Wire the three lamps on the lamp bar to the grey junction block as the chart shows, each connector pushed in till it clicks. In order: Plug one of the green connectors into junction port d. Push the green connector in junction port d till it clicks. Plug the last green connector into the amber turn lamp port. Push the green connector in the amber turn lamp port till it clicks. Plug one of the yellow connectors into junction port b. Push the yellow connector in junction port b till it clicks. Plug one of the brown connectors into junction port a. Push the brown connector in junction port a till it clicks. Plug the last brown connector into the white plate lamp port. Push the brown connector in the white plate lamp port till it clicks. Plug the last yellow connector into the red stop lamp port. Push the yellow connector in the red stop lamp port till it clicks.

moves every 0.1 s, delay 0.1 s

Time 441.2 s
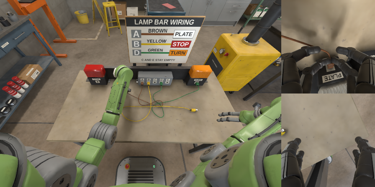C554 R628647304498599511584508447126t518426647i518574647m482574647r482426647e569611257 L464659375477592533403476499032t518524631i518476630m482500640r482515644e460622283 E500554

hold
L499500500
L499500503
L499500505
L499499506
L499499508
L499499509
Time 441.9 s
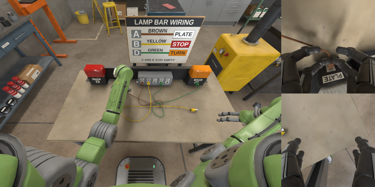C554 R628647304498599512584508447126t518426647i518574647m482574647r482426647e568611258 L464659377477592533403476499032t518524631i518476630m482500640r482515644e460622284 E500554

L498499509
L498499509
L499499510
L499499511
L499500512
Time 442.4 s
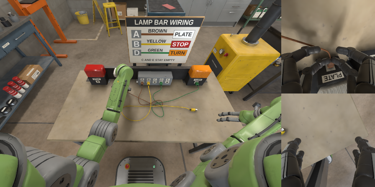C554 R628647305498599512584508447126t518426647i518574647m482574647r482426647e569611259 L464659379477592533403476499032t518524631i518476630m482500640r482515644e461622287 E500554

hold
L500500509
hold
hold
R504495499502501496500 Lm500483491r500509485
R509490495504503492500 L500500507m500468485r500512482
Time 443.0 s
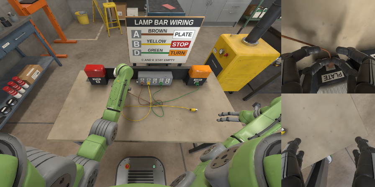C554 R628647305498599512584508447126t518426647i518574647m482574647r482426647e569611259 L464659380477592532403476499032t518524631i518476630m482500640r482516644e461621288 E500554

R511484490506505488500 L500499504m500466485r500513481
R511480485508506486500 L500495498m500483496r500511489
R508479482507505487500 L501488491m500499503r500503501
R504482483505504490500 L504477487r500498507
R501489490503502494500 L506467484r500495508
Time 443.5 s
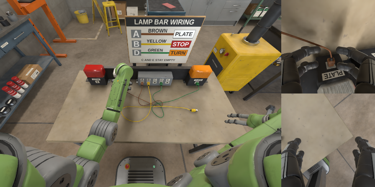C555 R634639298519596522580498441126t518426647i518574647m482574647r482426647e563616251 L464657378477592533403476499032t518524631i518476630m482471627r482529623e461621285 E500554

R500497496501501498500 L510462482500501499500m500503501
L526471479499509498500
L543487476499517497500m500501501
L553497474499520496500
L555501474499521495500
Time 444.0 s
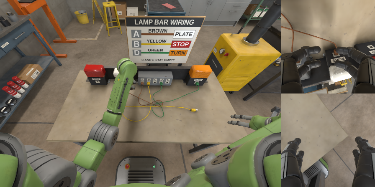C554 R635636296524594524579495439126t518426647i518574647m482574647r482426647e561617251 L476643369484592536403479511031t518524631i518476630m482476630r482524631e463618280 E500554

Re500499500 L556502474499521495500e509507488
L556503474499521495500
L556503475499521495500
L556502475499522494500
L556502475499522494500
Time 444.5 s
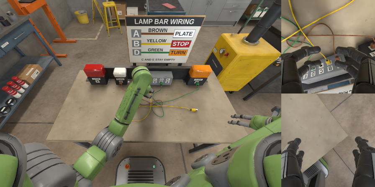C554 R635636296524594524579495439126t518426647i518574647m482574647r482426647e561616251 L506644356505593537413486546031t518524631i518476630m482476631r482524631e468620273 E500554

L555502475499521495500
L555503475499521495500
L555502475500521494500
L556502475500521494500
L556502475500521494500
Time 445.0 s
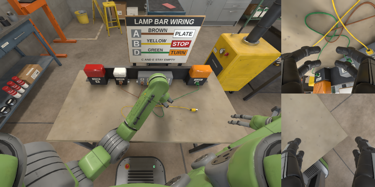C554 R635636296524594524579495439126t518426647i518574647m482574647r482426647e561616251 L536645343526592530436493576031t518524631i518476630m482476631r482524631e474620272 E500554

L556502475499521495500
L556502475499522495500
L556502476500522494500
L556502476500521494500
L555502476500521494500
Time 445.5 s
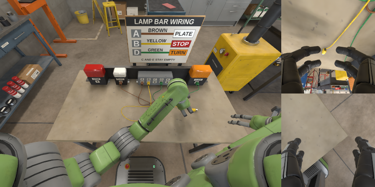C554 R635636296524594524579495439126t518426647i518574647m482574647r482426647e561616251 L567646330543589516469498595031t518524631i518476630m482476631r482524631e485618274 E500554

L554502476500520494500
L547501479499517495500
L536500484500514496500
L519500491500508497500
hold
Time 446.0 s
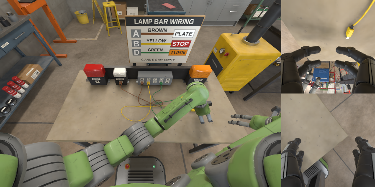C554 R634636296524594524579495439126t518426647i518574647m482574647r482426647e560616251 L593647319552586499502500600031t518524631i518476630m482476631r482524631e498612277 E500554

L499499499
hold
hold
hold
hold
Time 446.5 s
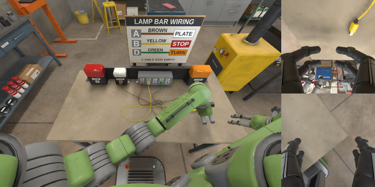C554 R634636296524594524579495439126t518426647i518574647m482574647r482426647e561616251 L595648318553585498504500600031t518524631i518476630m482476631r482524631e499612277 E500554

hold
hold
B503503500
B512511500
B524521500
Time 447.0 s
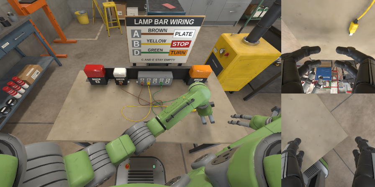C554 R634636296524594524579496439126t518426647i518574647m482574647r482426647e560616251 L595648319553585498504500600031t518524631i518476630m482476631r482524631e499612278 E500554

B532528500
B532529501
B525523501
B513512500
hold
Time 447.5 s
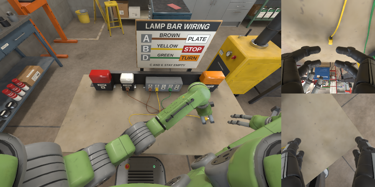C555 R635635295525594523579494439126t518426647i518574647m482574647r482426647e564616247 L596647317554584497504501600031t518524631i518476630m482476631r482524631e502612274 E500554

hold
hold
hold
hold
hold
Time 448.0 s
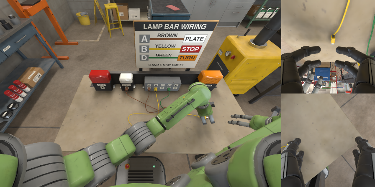C554 R634636296524594524579496439126t518426647i518574647m482574647r482426647e559616252 L594648319553585498504500600031t518524631i518476630m482476631r482524631e498612278 E500554

hold
hold
hold
hold
Lm500507503r500493503
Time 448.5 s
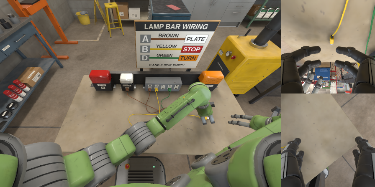C554 R634636296524594524579496439126t518426647i518574647m482574647r482426647e560616251 L595648318553585498504500600031t518524631i518476630m482476631r482524631e499612278 E500554

hold
Lm500507503r500493503
Lm500507502r500496503
Lm500507502r500499503
Lm500507502r500501504
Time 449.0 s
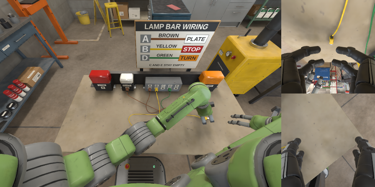C554 R634636296524594524579495439126t518426647i518574647m482574647r482426647e560616251 L595648318553585498504500600031t518524631i518476630m482485635r482517635e499612277 E500554

Lm500507502r500503504
Lm500504503r500503504
Lm500501503r500504504
Lm500498504r500504504
Lm500496504r500505503
Lm500496504r500505503
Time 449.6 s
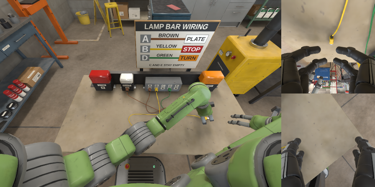C554 R634636296524594524579495439126t518426647i518574647m482574647r482426647e560616251 L595648318553585498504500600031t518524631i518476630m482490640r482522642e499612277 E500554

L499501499m500496504r500505503
L501510500500499504500m500496504r500505503
L503521502500498509500m500496503
L505526502501497511500
L504526501501497510500
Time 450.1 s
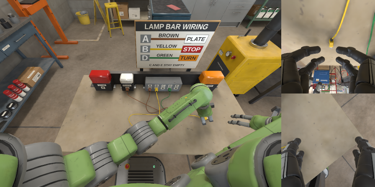C554 R634636296524594524579495439126t518426647i518574647m482574647r482426647e561616251 L596652319548588498502501600032t518524631i518476630m482484646r482529646e502610278 E500554

L502522500501498506500
L499518499
L498514497
L498510496
hold
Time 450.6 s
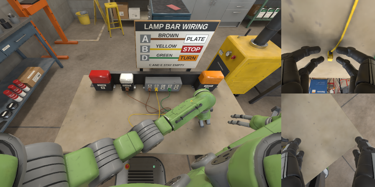C554 R634636296524594524579495439126t518426647i518574647m482574647r482426647e560616251 L596664319539592500500500600032t518524631i518476630m482483646r482530647e506608279 E500554

hold
L500499499
hold
hold
hold
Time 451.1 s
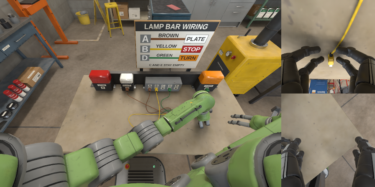C554 R634636296524594524579495439126t518426647i518574647m482574647r482426647e560616251 L597666319539592500500500600031t518524631i518476630m482483646r482530647e506609278 E500554

Lm500509500r500492500
Lm500516494r500489500
Lm500516493r500488499
Lm500516493r500488499
Lm500515492r500487498
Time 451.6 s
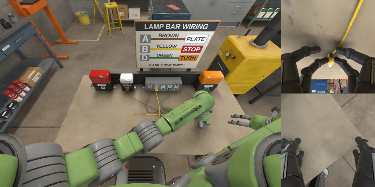C554 R634636296524594524579495439126t518426647i518574647m482574647r482426647e560616251 L597666319539592500500500600031t518524631i518476630m482495642r482521647e506609278 E500554

Lm500515491
hold
Lm500512493r500486496
hold
Lm500511494
hold
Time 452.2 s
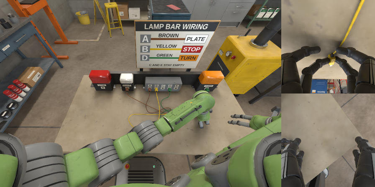C554 R634636296524594524579495439126t518426647i518574647m482574647r482426647e560616251 L597665319539592500500500600032t518524631i518476630m482498641r482523649e506609278 E500554

hold
L499490499
L498479499
L494468500499499499500
L485464502497497498500
L466471506494493495500
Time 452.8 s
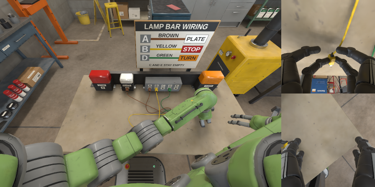C554 R634636296524594524579495439126t518426647i518574647m482574647r482426647e560616251 L596658319539592500499500600032t518524631i518476630m482498641r482523649e505608278 E500554

L448482510490488493500
L438489511488486492500
L436490512488486491500
L437492512487486491500
L437492512487487491500
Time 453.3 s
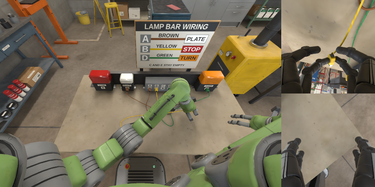C554 R634636296524594524579496439126t518426647i518574647m482574647r482426647e561616251 L571648323552585496480517596032t518524631i518476630m482498641r482523649e484617276 E500554

L437493512488487492500
L437494511488486492500
L437495511487486491500
L436496511487486491500
L436496511488486491500
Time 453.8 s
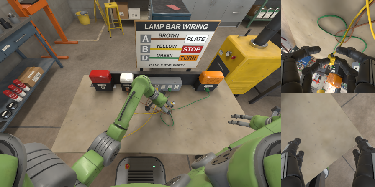C554 R635636296524594524579496439126t518426647i518574647m482574647r482426647e561616251 L539644330567574493462542582032t518524631i518476630m482498641r482523649e463622269 E500554

L437497511488486491500
L437498511488486491500
L437499511488486491500
L437500511488486491500
L436501511487486491500
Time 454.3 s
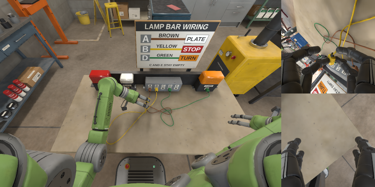C554 R635636296524594524579496439126t518426647i518574647m482574647r482426647e561616251 L506642336579561498452564560032t518524631i518476630m482498641r482523649e452622262 E500554

L436502511488486491500
L437503511488486491500
L437503511488486491500
L437503511488486491500
L437504511488486492500
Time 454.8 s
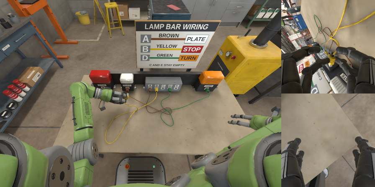C554 R635636296524594524579496439126t518426647i518574647m482574647r482426647e561616251 L474643342588547508453583531032t518524631i518476630m482498641r482523649e444620265 E500554

L437505510488486492500
L437505510488485491500
L439506510489485491500
L451513512491488494500
L466520514493492496500
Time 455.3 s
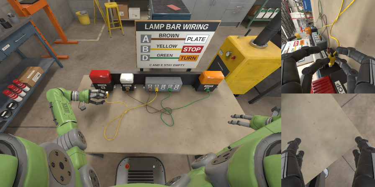C554 R635636296524594524579496439126t518426647i518574647m482574647r482426647e561616251 L441645348591535522464593501032t518524631i518476630m482498641r482523649e430615273 E500554

L483520515
L494515514499498500500
L499509508
hold
hold
